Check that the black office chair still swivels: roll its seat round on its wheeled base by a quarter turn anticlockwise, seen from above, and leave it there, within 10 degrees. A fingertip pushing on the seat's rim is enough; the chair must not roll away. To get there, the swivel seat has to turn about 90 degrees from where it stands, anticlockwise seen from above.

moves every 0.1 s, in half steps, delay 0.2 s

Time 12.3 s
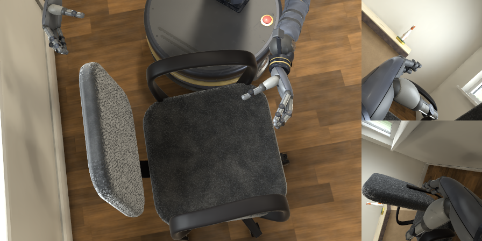C570 R383870448578494437444539427096t515488623i521606624m504606625r487607622l472604602e384919550 L517874388428496430432524569096t515512623i521394624m504394625r487393622l472396602e555918507

hold
Lt507496501i500497499m500499500
Lt537474501i501491496m500491499r500496499
Lt558443487i503475486m500478495r499487495l497496497
Lt550418467i505470479m500461483r497472485l494491493
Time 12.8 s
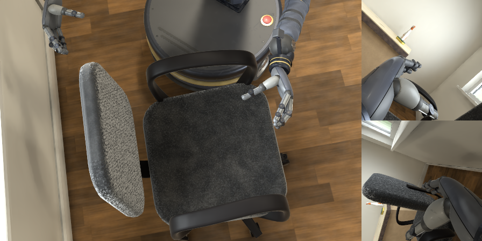C570 R383870448578494437444539427096t515488623i521606624m504606625r487607622l472604602e384919550 L517874388428496430432524569096t517511623i521394624m504394625r487393622l472396602e555918507

Lt510413453i505473478m500465479r496470480l490484486
Lt485439464i503484485r496479484l491484485
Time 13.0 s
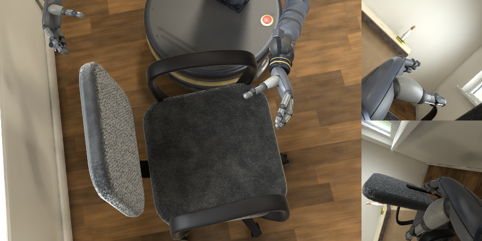C570 R383870448578494437444539427096t515488623i521606624m504606625r487607622l472604602e384919550 L517874388428496430432523569089t553488623i522385620m504383624r487388620l471395602e555918507

Li501494494m501491491l494492492
Lt488490495i501497497m501499499r499498498
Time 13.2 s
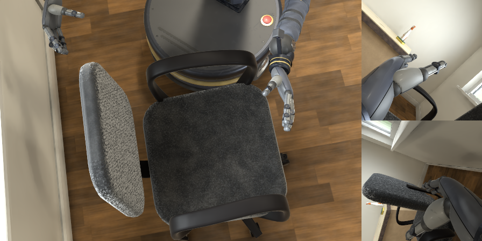C570 R383870448578494437444539427096t515488623i521606624m504606625r487607622l472604602e384919550 L517874388428496430431523569064t580444603i525369610m504361615r486372612l468392600e555918507

Lt494502506i501509508m500523517r501512510l499501501
Lt491511513i502515513m500581519r504560521l503526513
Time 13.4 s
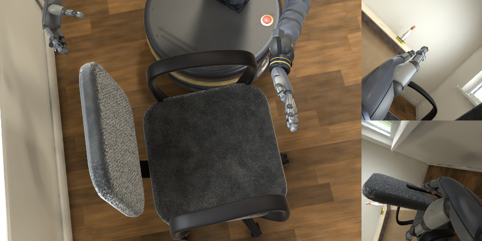C570 R383870448578494437444539427096t515488623i521606624m504606625r487607622l472604602e384919550 L517874388428496430431523569033t563401577i527359600m504348603r483358600l462381590e555918507

Lt484517516i502527518m501607480r507598491l512567505
Lt478516511i501521513m501581443r506586449l516577471
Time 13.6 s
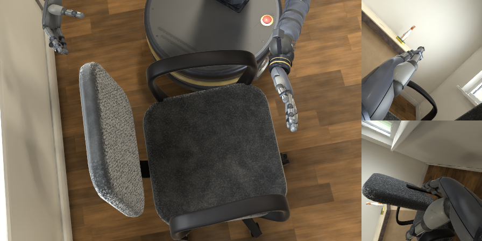C570 R383870448578494437444539427096t515488623i521606624m504606625r487607622l472604602e384919550 L517874388428496430432524569028t558400578i527361602m505353608r483360603l461382591e555918507

Lt482510504i500514507m501532445r504542439l510550450
Lt491505501i500506503r501506464l507514460
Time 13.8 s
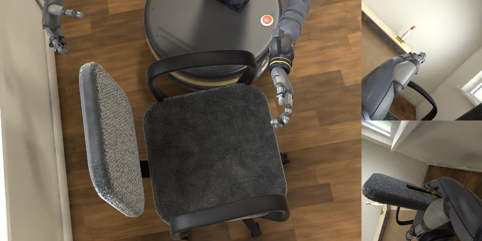C570 R383870448578494437444539427096t515488623i521606624m504606625r487607622l472604602e384919550 L517874388428496430432523569000t550409589i529375614m504428620r486421620l467413605e555918507

Lt497504500m500499492
Lt500504502l501499496
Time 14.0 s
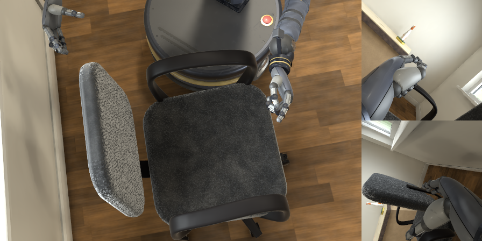C570 R383870448578494437444539427096t515488623i521606624m504606625r487607622l472604602e384919550 L517874388428496430432523569000t535417594i529387620m505461572r490464569l476464571e555918507

L504510502499498496500t500503501
L509524503497498488500
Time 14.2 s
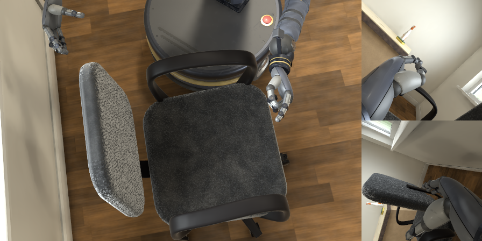C570 R383870448578494437444539427096t515488623i521606624m504606625r487607622l472604602e384919550 L517874388428496430432523569000t533419594i529389621m505460566r490463560l478463557e555918507

L517542508494496477500
L524556510494494470500
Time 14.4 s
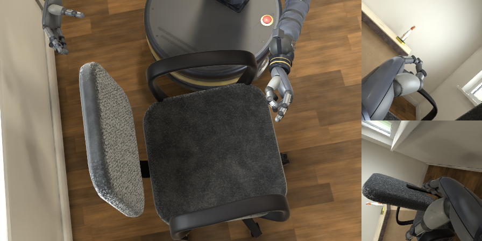C570 R383870448578494437444539427096t515488623i521606624m504606625r487607622l472604602e384919550 L518875388429496430431524569000t533422595i529390622m505460564r490462559l478463555e554918508

L527564515494494466500
L528566517494494463500
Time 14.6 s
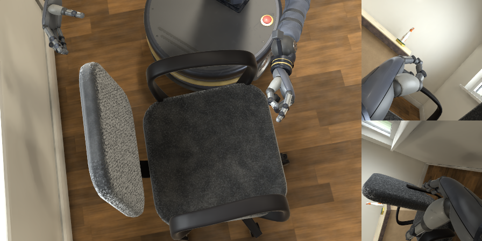C570 R383870448578494437444539427096t515488623i521606624m504606625r487607622l472604602e384919550 L519878388429499430432529568000t533422595i529390622m505460564r490462559l478463555e555917511

L529568519494496463500
L528568520495498465500
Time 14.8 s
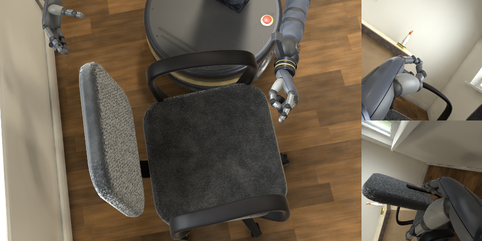C570 R383870448578494437444539427096t515488623i521606624m504606625r487607622l472604602e384919550 L522886390432508427436541565000t533422595i529390622m505460564r490462559l478463555e555915516

L527568523497498463500
L527568523499498462500
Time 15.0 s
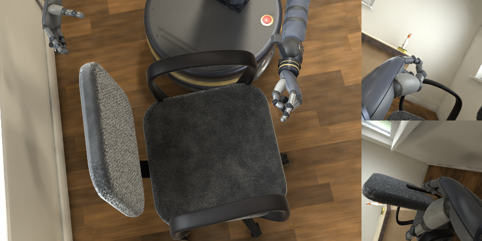C570 R383870448578494437444539427096t515488623i521606624m504606625r487607622l472604602e384919550 L525894392435516426441551563000t533422595i529390622m505460564r490462559l478463555e555913520

L527568525500500464500
L528568527500502464500
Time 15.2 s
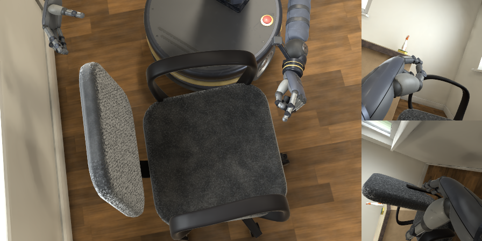C570 R383870448578494437444539427096t515488623i521606624m504606625r487607622l472604602e384919550 L528900394437521426446557562000t533422595i529390622m505460564r490462559l478463555e554911523

L527568530501502463500
L526566531501504463500e497486521
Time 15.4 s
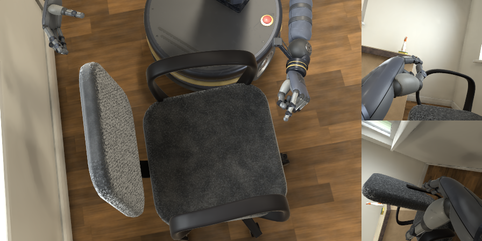C570 R383870448578494437444539427096t515488623i521606624m504606625r487607622l472604602e384919550 L532909397442531425456566561000t533422595i529390622m505460564r490462559l478463555e554909526

L524566532503506464500
L524566532503506464500
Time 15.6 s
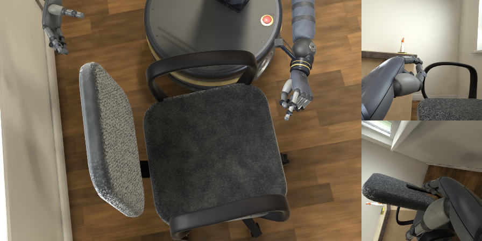C570 R383870448578494437444539427096t515488623i521606624m504606625r487607622l472604602e384919550 L535917400446539426466571562000t533422595i529390622m505460564r490462559l478463555e555907529

L523568535504508463500
L522566536504510463500
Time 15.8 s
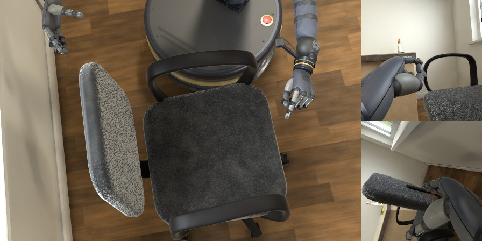C570 R383870448578494437444539427096t515488623i521606624m504606625r487607622l472604602e384919550 L537922403449545426474574563000t533422595i529390622m505460564r490462559l478463555e554906530

L522564536503510464500
L520564537504512466500
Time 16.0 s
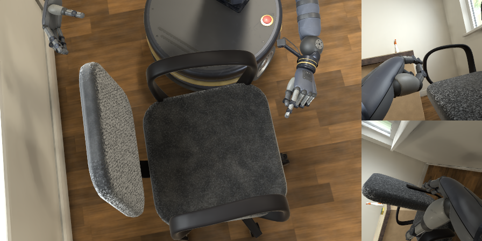C570 R383870448578494437444539427096t515488623i521606624m504606625r487607622l472604602e384919551 L539930406454552428486576564000t533422595i529390622m505460564r490462559l478463555e555904532

L517564537504514466500
L516564535504514466500
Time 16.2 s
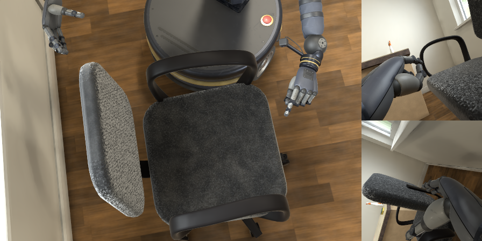C570 R383870448578494437444539427096t515488623i521606624m504606625r487607622l472604602e384919551 L543939411460560431501576565000t533422595i529390622m505460564r490462559l478463555e555903533

L515564536504516466500
L515562536502518467500
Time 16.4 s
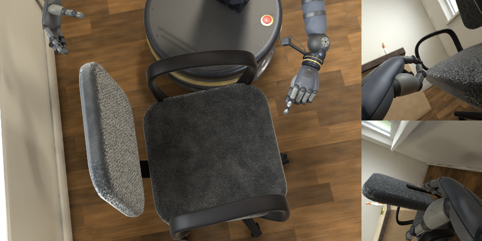C570 R383870448578494437444539427096t515488623i521606624m504606625r487607622l472604602e384919550 L545946416465566434514574566000t533422595i529390622m505460564r490462559l478463555e556902533

L512556533502518470500e503500498
L509550528502516474500
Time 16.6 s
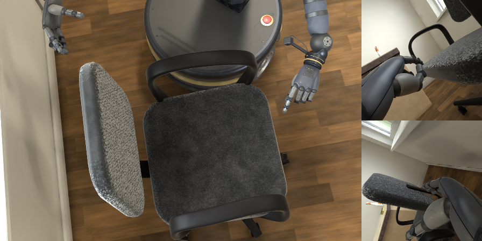C570 R383870448578494437444539427096t515488623i521606624m504606625r487607622l472604602e384919550 L546953420470571436527571566000t533422595i529390622m505460564r490462559l478463555e557901534

L506540523503512479500
L504530517502510484500
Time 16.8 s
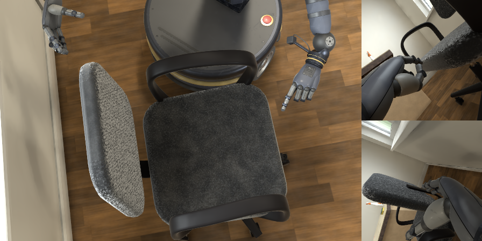C570 R383870448578494437444539427096t515488623i521606624m504606625r487607622l472604602e384919550 L548959423474574438539567564000t533422595i529390622m505460564r490462559l478463555e557901533

L502518511502506492500
hold
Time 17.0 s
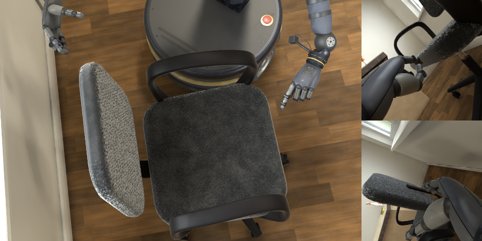C570 R383870448578494437444539427096t515488623i521606624m504606625r487607622l472604602e384919550 L549964426477577440547563562000t533422595i529390622m505460564r490462559l478463555e558902533

hold
L498500501500500500500
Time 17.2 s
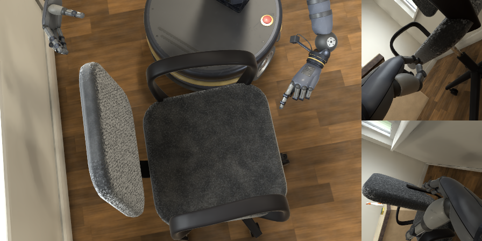C570 R383870448578494437444539427096t515488623i521606624m504606625r487607622l472604602e384919550 L549966427478578441551561561000t533422595i529390622m505460564r490462559l478463555e558902532

L487498499
L475498495
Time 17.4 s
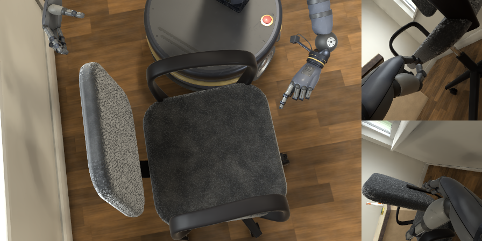C570 R383870448578494437444539427096t515488623i521606624m504606625r487607622l472604602e384919550 L549966427478578441551561561000t533422595i529390622m505460564r490462559l478463555e558901532

L469498494
L471496496
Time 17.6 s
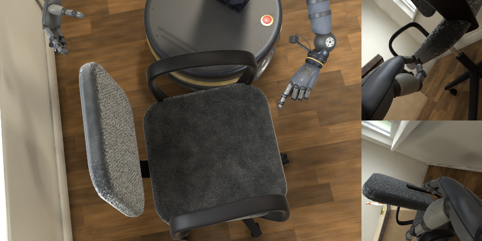C570 R383870448578494437444539427096t515488623i521606624m504606625r487607622l472604602e384919550 L547966427478578441551561561000t533422595i529390622m505460564r490462559l478463555e558901533

L476498497
L480498499
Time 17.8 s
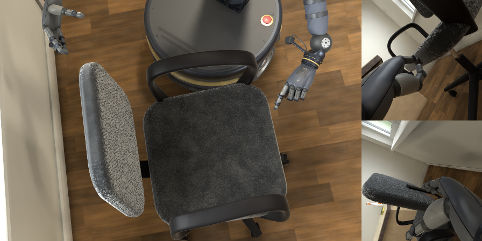C570 R383870448578494437444539427096t515488623i521606624m504606625r487607622l472604602e384919550 L544966426478578441551561561000t533422595i529390622m505460564r490462559l478463555e557902533

L483500504500504500500
L482500512501510502500
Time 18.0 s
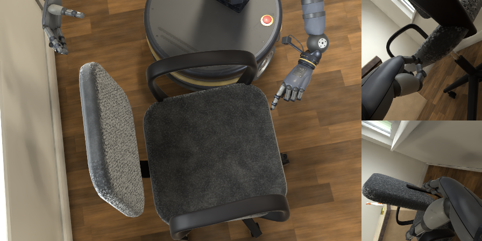C570 R383870448578494437444539427096t515488623i521606624m504606625r487607622l472604602e384919550 L542966426478578441551561561000t533422595i529390622m505460564r490462559l478463555e556902533

L476502518502514503500
L472502523503516505500i503498499
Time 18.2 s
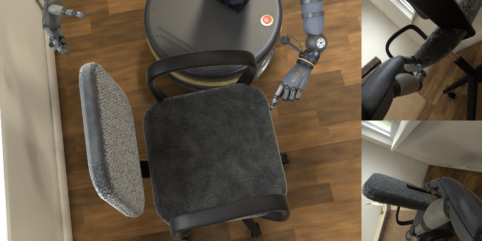C570 R383870448578494437444539427096t515488623i521606624m504606625r487607622l472604602e384919550 L541966426478578441551561561000t533422595i527391622m505460564r490462559l478463555e556902534

L465502526503518505500i504498499
L461502528505518504500i504497498
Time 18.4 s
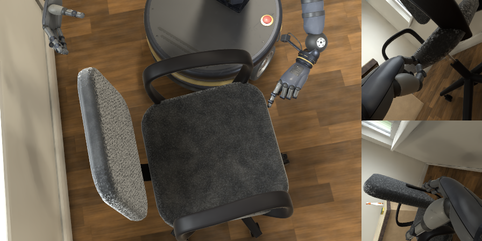C570 R383870448578494437444539427096t515488623i521606624m504606625r487607622l472604602e384919550 L539966428475578443553561559000t533422595i525392622m505460564r490462559l478463555e557901534

L451502531506520506500i505496498
L443502534509520506500i505496498
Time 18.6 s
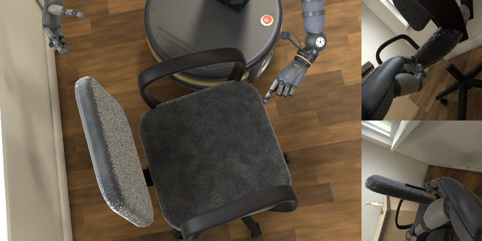C570 R383870448578494437444539427096t515488623i521606624m504606625r487607622l472604602e384919550 L535966432468578446555562556000t533422595i526392622m505460564r490462559l478463555e558900534

L434502535510518508500i506497499e505492504
L427502535511516509500
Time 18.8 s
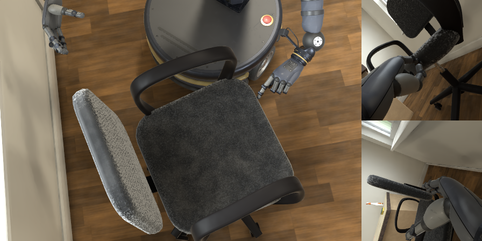C570 R383870448578494437444539427096t515488623i521606624m504606625r487607622l472604602e384919550 L531966435465578449557562554000t533422595i526392622m505460564r490462559l478463555e560899534

L419502533512512511500
L415502531515510512500i502496498
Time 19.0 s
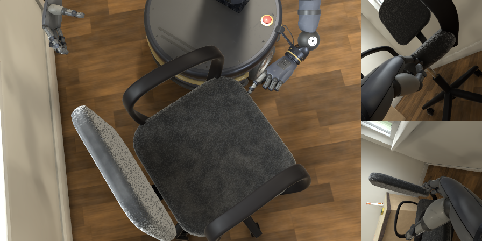C570 R383870448578494437444539427096t515488623i521606624m504606625r487607622l472604602e384919551 L523966440458579455559562552000t533422595i530392622m505460564r490462559l478463555e560898535

L407500527518504512500
L405500523519500511500i501496498
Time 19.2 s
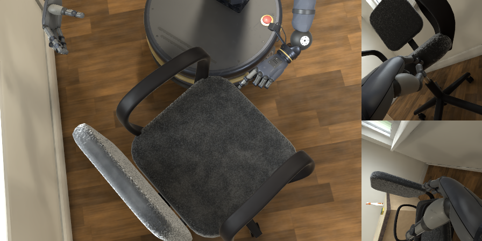C570 R383870448578494437444539427096t515488623i521606624m504606625r487607622l472604602e384919551 L514967443453579460558562553000t533422595i531392622m505460564r490462559l478463555e560897535

L403500517521496513500i500497499e486512500
L402500513522492514500
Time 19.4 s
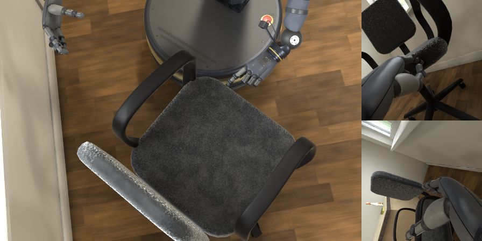C570 R383870448578494437444539427096t515488623i521606624m504606625r487607622l472604602e384919551 L504967446449579466556560557000t533422595i531391621m505460564r490462559l478463555e560898535

L404498507523486513500i499498500
L406496503525484512500i499497500
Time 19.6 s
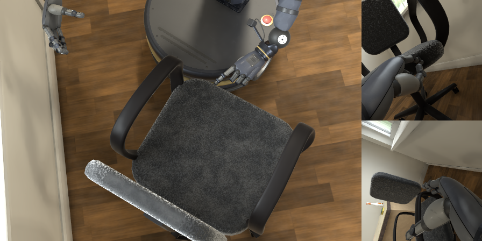C570 R383870448578494437444539427096t515488623i521606624m504606625r487607622l472604602e384919550 L493967448446579471552559562000t533422595i532391621m505460564r490462559l478463555e558899535

L410496498524482510500i498496499
L415496495524480510500i498496499
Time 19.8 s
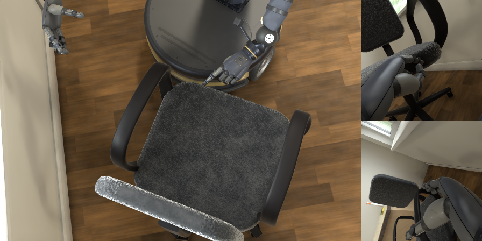C570 R383870448578494437444539427096t515488623i521606624m504606625r487607622l472604602e384919551 L483966449443578475546555570000t533422595i531391621m505460564r490462559l478463555e556901535

L422494492526478509500i498496498
L427492489526478509500i498496498
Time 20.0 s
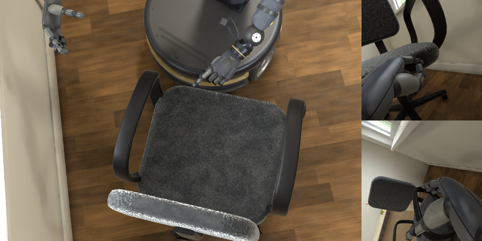C570 R383870448578494437444539427096t515488623i521606624m504606625r487607622l472604602e384919551 L473966449442578478538551577000t533422595i530390622m505460564r490462559l478463555e555903533

L434492484524478508500
L438492484523476509500i498497499
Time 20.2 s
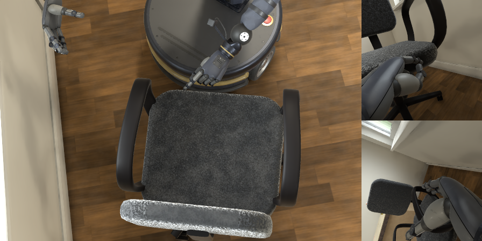C570 R383870448578494437444539427096t515488623i521606624m504606625r487607622l472604602e384919551 L465965448441578480530544584000t533422595i529389621m505460564r490462559l478463555e554907530

L447494485522478507500e465532477
L454494485518482505500e467528479
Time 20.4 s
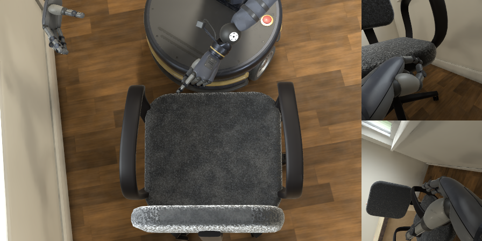C570 R383870448578494437444539427096t515488623i521606624m504606625r487607622l472604602e384919551 L458964447440578482522538590000t533422595i529389621m505460564r490462559l478463555e552910525

L463496484515484504500i499499500e469524482
L469496487513486505500e474520483
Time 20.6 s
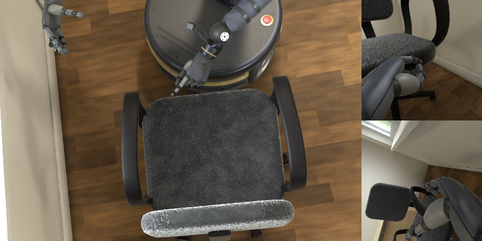C570 R383870448578494437444539427096t515488623i521606624m504606625r487607622l472604602e384919551 L452963445439577483513531594000t533422595i528388621m505460564r490462559l478463555e548914524

L478496488511490502500e485516481
L484496491508492502500i500498499e490512482
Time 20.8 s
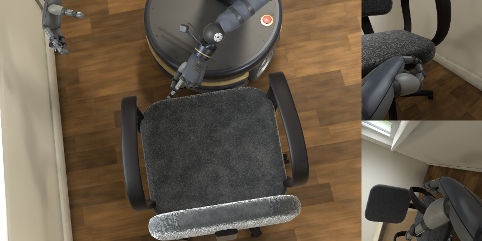C570 R383870448578494437444539427096t515488623i521606624m504606625r487607622l472604602e384919550 L449963444438577483507527596000t533422595i528389621m505460564r490462559l478463555e545916522

L492498496e496506491
hold
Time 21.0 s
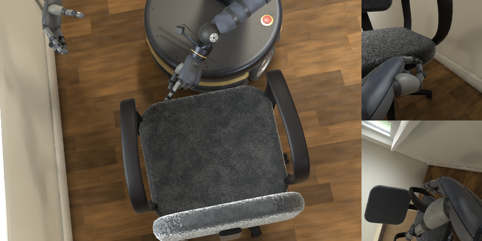C570 R383870448578494437444539427096t515488623i521606624m504606625r487607622l472604602e384919550 L446962443438577484504523597000t533422595i528389622m505460564r490462559l478463555e543918520

Li501498499
Li501499499
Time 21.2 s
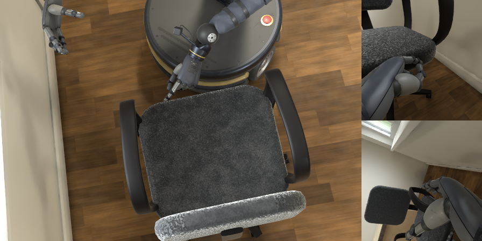C570 R383870448578494437444539427096t515488623i521606624m504606625r487607622l472604602e384919550 L446962442438577484503522597000t533422595i528390621m505460564r490462559l478463555e542919519

L501500502500502500500
L501498516500508500500e524498486
L502496532499514498500i500500501e546494471
L506496549499522498500i500501501e562490460
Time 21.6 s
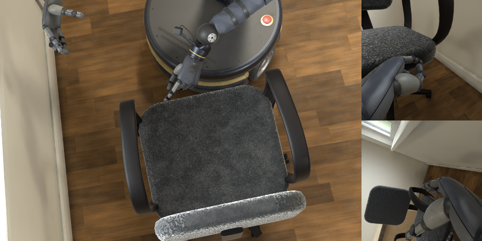C570 R383870448578494437444539427096t515488623i521606624m504606625r487607622l472604602e384919550 L446962443438577484503522597000t533422595i529389621m505460564r490462559l478463555e543919518

L507494558499528498500i500502501e565484464
L508492562497530499500e561480466
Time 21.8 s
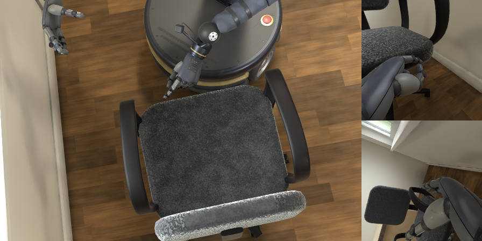C570 R383870448578494437444539427096t515488623i521606624m504606625r487607622l472604602e384919550 L446962446438577487508523597000t533422595i529388621m505460564r490462559l478463555e547918516

L509490559497532499500e556480465
L509490552500530500500e548482463
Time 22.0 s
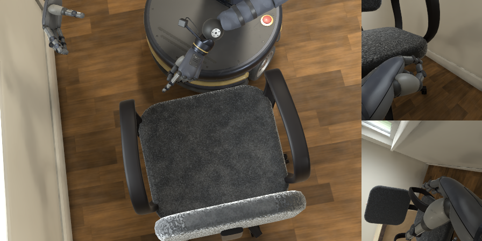C570 R383870448578494437444539427096t515488623i521606624m504606625r487607622l472604602e384919550 L447962450437578491515523596000t533422595i529389621m505460564r490462559l478463555e554917512

L507490543500524500500e539484464
L505492533500518500500
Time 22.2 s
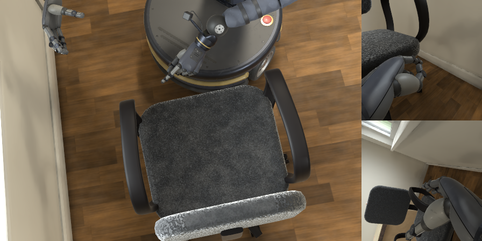C570 R383870448578494437444539427096t515488623i521606624m504606625r487607622l472604602e384919550 L447961457437578497526524594000t533422595i529390622m505460564r490462559l478463555e560915508

L506496523499514498500
L502496511
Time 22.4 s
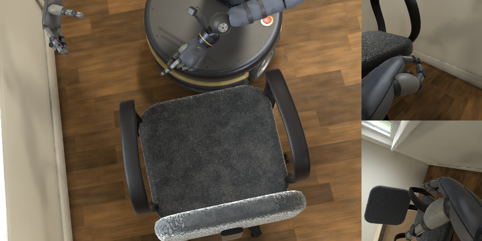C570 R383870448578494437444539427096t515488623i521606624m504606625r487607622l472604602e384919550 L449959464437578505537524590000t533422595i529390622m505460564r490462559l478463555e564913505

L499498503500502500500
hold
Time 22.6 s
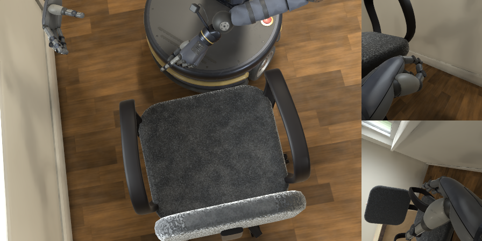C570 R383870448578494437444539427096t515488623i521606624m504606625r487607622l472604602e384919551 L449959467438578508542524588000t533422595i529390622m505460564r490462559l478463555e566912502

hold
hold
